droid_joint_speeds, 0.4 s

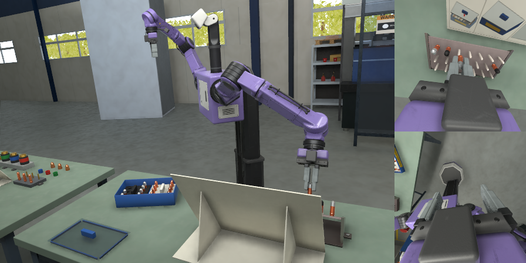R joints 170 40 55 88 35 -159 112, 353 -234 1441, 0 0 -100, 0 -100 0, 94. L joints 152 62 -109 86 111 -73 -90, -32 790 998, 32 39 -87, 77 -64 -1, 13. Torso joints 833. Base. Camera 482 1618 1478, -17 -95 -27, -98 20 -8

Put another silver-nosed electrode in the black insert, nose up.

[0.00, 0.00, 0.01, 0.00, -0.01, 0.01, 0.00, 0.00, -0.30, -0.64, 0.43, 0.59, -0.19, 0.20, -0.12, 1.00, 0.001, 0.000, 0.000, 0.000]
